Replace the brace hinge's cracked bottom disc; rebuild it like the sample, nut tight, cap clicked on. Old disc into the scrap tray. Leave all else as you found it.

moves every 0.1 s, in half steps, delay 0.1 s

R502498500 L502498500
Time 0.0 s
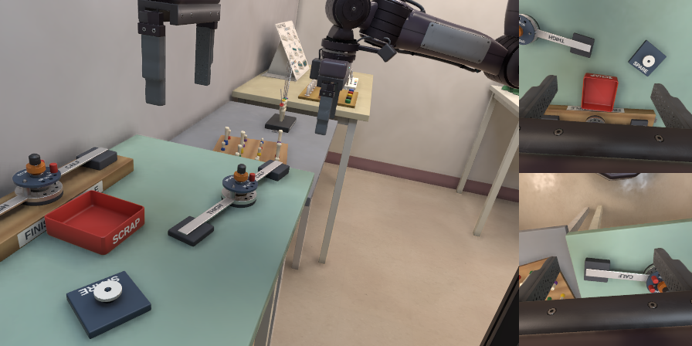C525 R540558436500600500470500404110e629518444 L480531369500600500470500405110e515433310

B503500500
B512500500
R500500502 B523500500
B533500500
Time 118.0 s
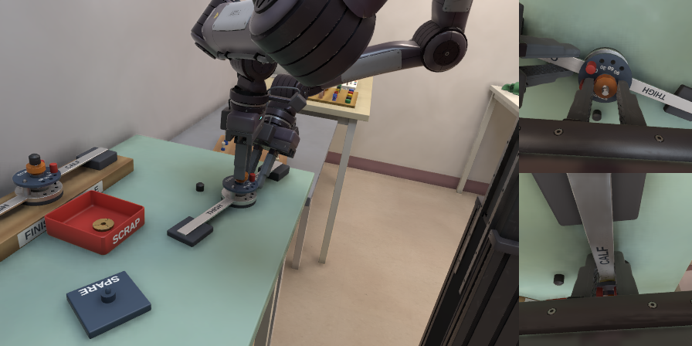C525 R506592428472582450587500452018e600517467 L500581417500600499480499402026e514505344

L502498500502514500500
L502498500502540500500
L502498500500570500500
L502498500500592500500
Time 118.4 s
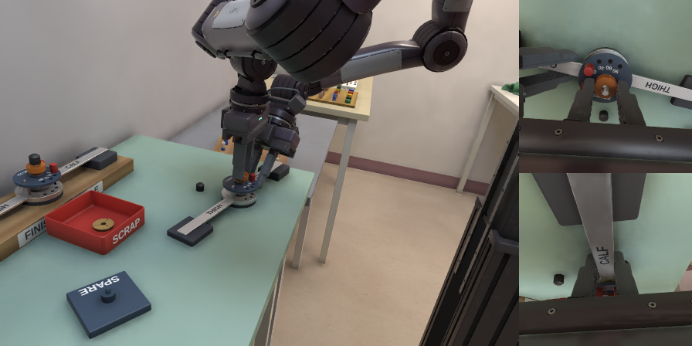C525 R506592428472582450588500452018e600517467 L500581417499600500452499412026e512503344

L502498498500604498500e468472502
L502498498500608498500
L502498500500608500500
L502498500500608500500
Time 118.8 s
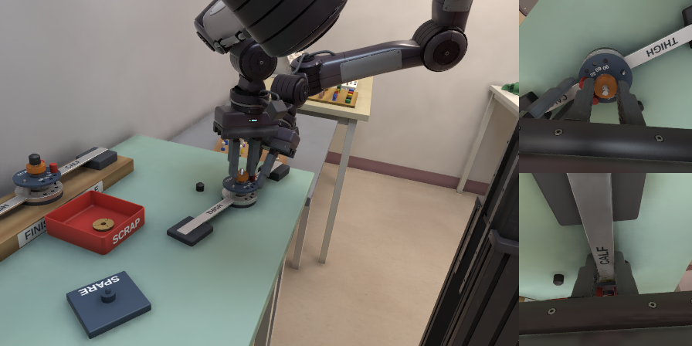C525 R506592428472582450588500452018e600516467 L500581417499600500404499473026e506497344

L502498498500608498500
L502498498500610500500
L502498498500610500500
L502498498500610498500
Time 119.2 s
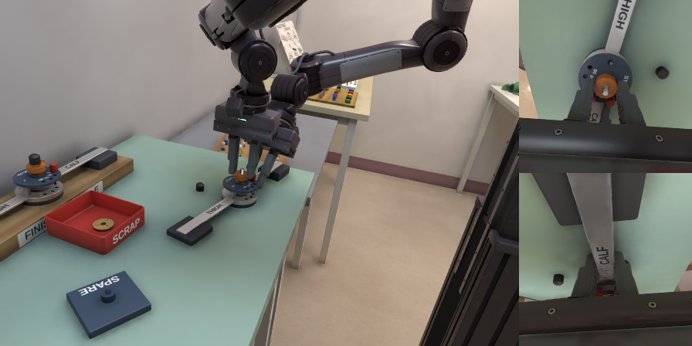C525 R506592428472582450588500452018e600516467 L500581417500600500421499561026e501492345

L502498498500608500500e474468514
L502498498498608500500
L502498498498608500500
L502498498500610500500
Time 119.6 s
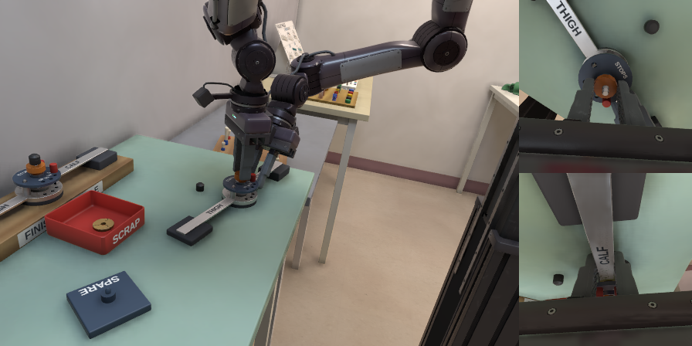C525 R506592428472582449588500452018e600517467 L500581417500600500491500600026e495485347

L502498498498610500500
L500498498498608500500
L500498498498608500500
L500498498498608500500
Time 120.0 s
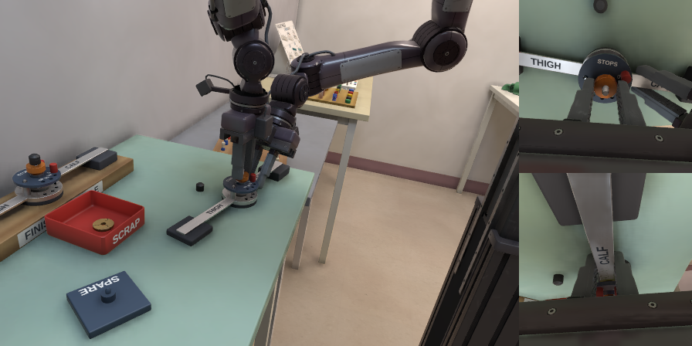C525 R506592428472582450588500452018e600517467 L500581417500600500560500580026e492479351

L500498498500610500500
L500498498500610502500
L500498498500608502500e488460528
L500498498500608500500
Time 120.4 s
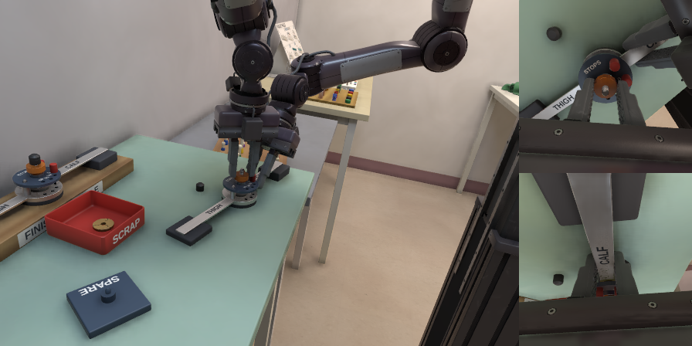C525 R506592428472582450588500452018e600516467 L501581417500600500599500510026e489471356

L500498498500608500500
L500498498500608502500
L500498498500610502500e496468526
L500498498500610500500e498478518
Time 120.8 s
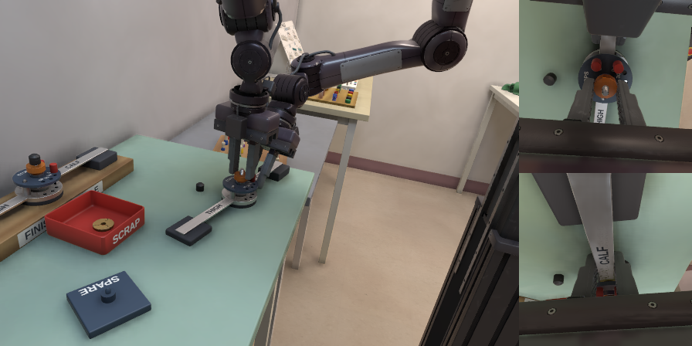C525 R506592428472582450588500452018e600516467 L501581417500600500567500426026e487464361

L500498498500608500500
L500498498500608500500
L502498500500598502500
L502498500500580502500e506462536
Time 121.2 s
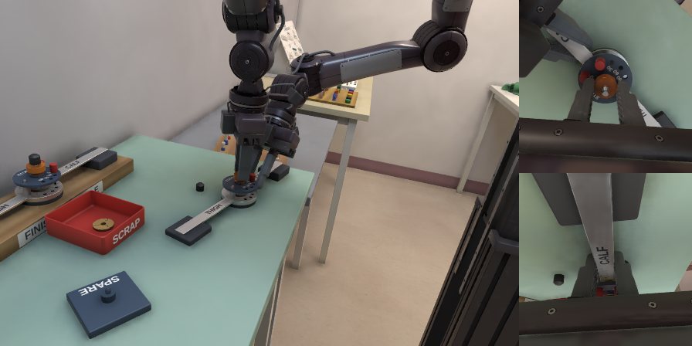C525 R506592428472582450587500451018e600516467 L500581417500600500498500400026e488457367

L502498500500554500500e510458542
L502498500500526500500
hold
hold
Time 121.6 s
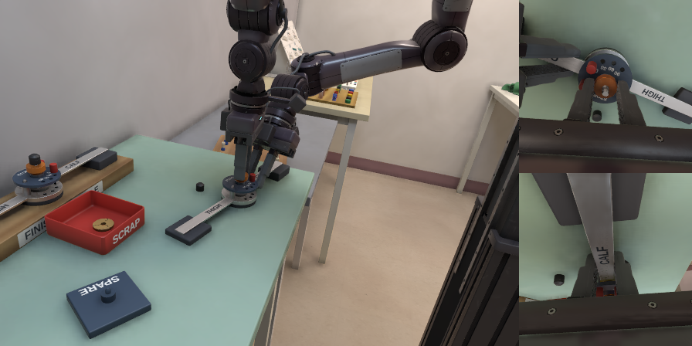C525 R506592428472582450587500451018e600516467 L501581417500600500480500402026e489452373

L500498498500500500510
hold
hold
hold
L502498498500496500500
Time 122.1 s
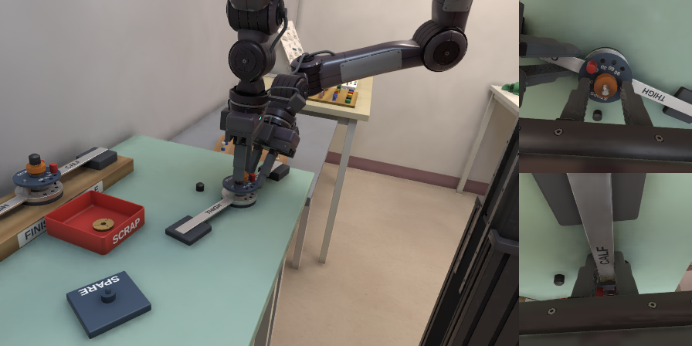C525 R506592428472582450587500451018e600516467 L500581417500600500480500402036e489452373

L502498498500480500500
L502500498500460500500
L500500498500432502500
L502500498500406502500
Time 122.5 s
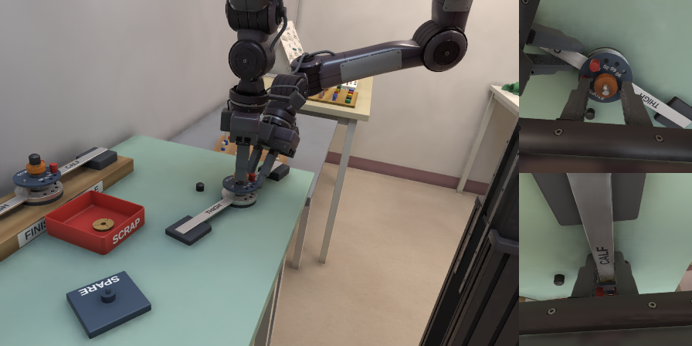C525 R506592428472582450587500451018e600516467 L500581417500600500520500402036e488455370

L502500498500394500500e494550450
L502500498500392500500
L500500496500392500500
L502500498502398500500
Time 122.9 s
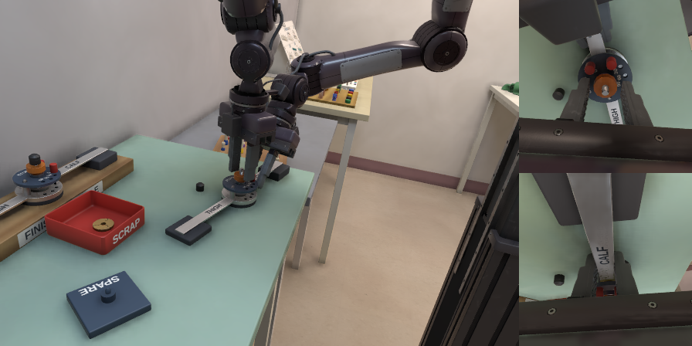C525 R506592428472582450587500451018e600516467 L500581417500600500585500448036e488465361

L502500498500420502500
L502500498500446502500
L502500500500472500500
hold
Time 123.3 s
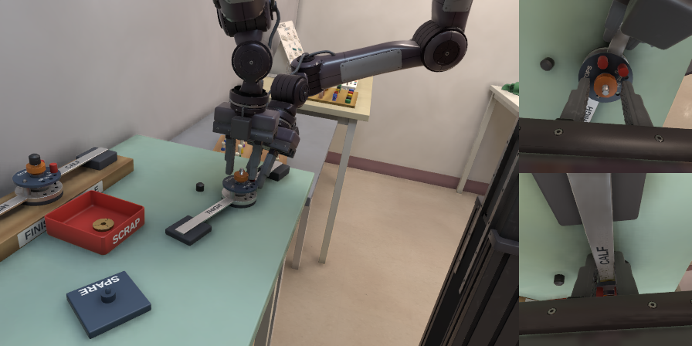C525 R506592428472582450587500451018e600516467 L500581417500600499598500481036e489470357

hold
hold
L502498498502500500464
hold
hold
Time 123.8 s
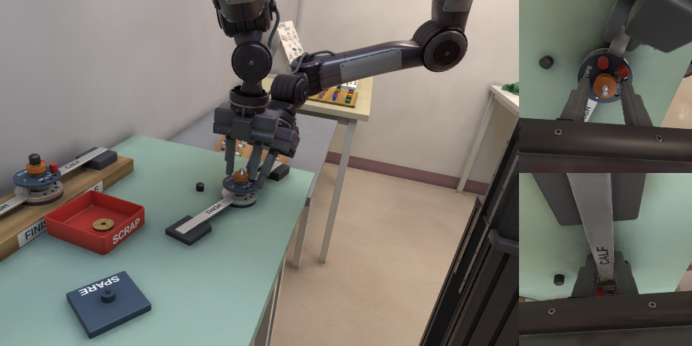C525 R506592428472582450587500451018e600516467 L501581417500600500598500481036e488469357

hold
hold
hold
hold
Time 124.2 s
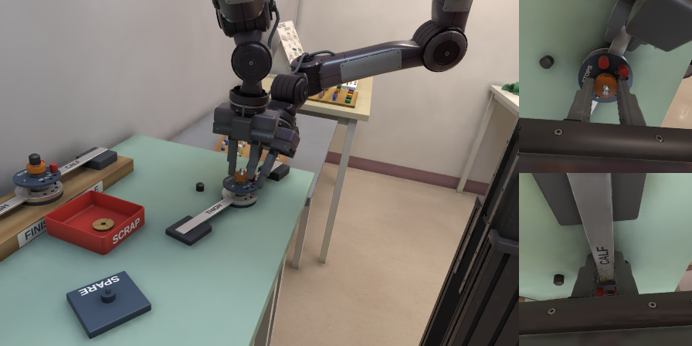C525 R506592428472582450587500452018e600516467 L500581417500600500598500481026e488469357

hold
L502498500500512500500
L502498500500532500500
L502498500500558500500
L502498500500586500500
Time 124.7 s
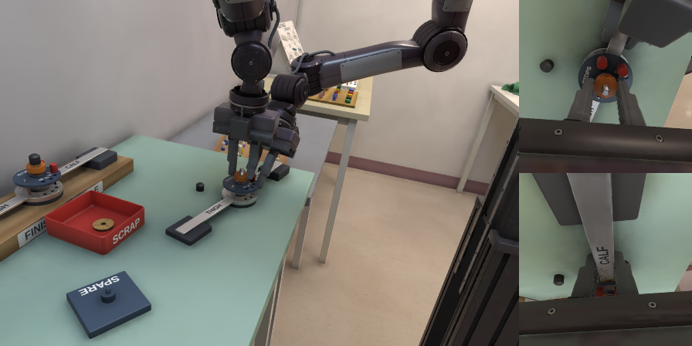C525 R506592428472582450587500451018e600516467 L500581417500600500591500458026e488467359

L502498498500590500500
L502498498500572500500
L502498498500544500500
L502498498500520500500
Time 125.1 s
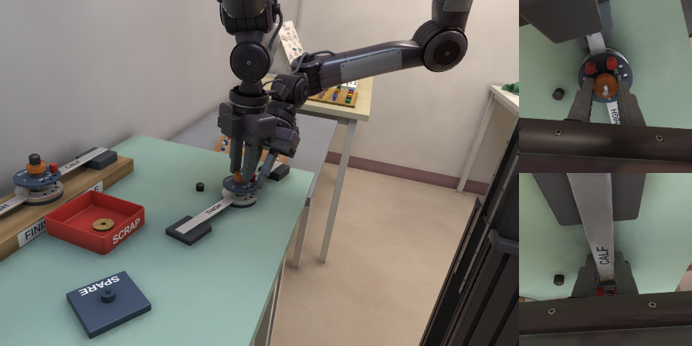C525 R506592428472582450587500451018e600516467 L500581417500600500558500418026e487462363

hold
hold
hold
L502498498498518500500
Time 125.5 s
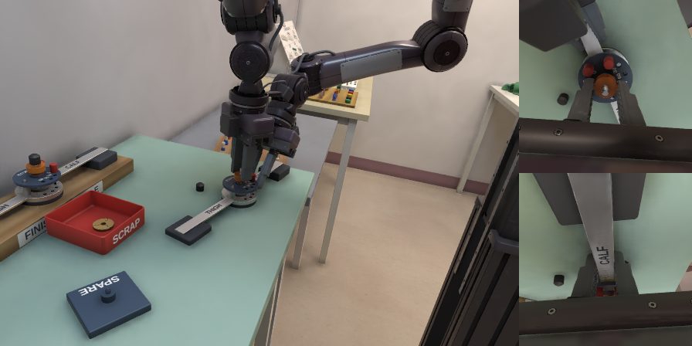C525 R506592428472582450587500451018e600516467 L500581417500600500556500417026e487462363

L502498498498536500500
L502498498500542500500
L502498498500540500500
L502498498500528500500
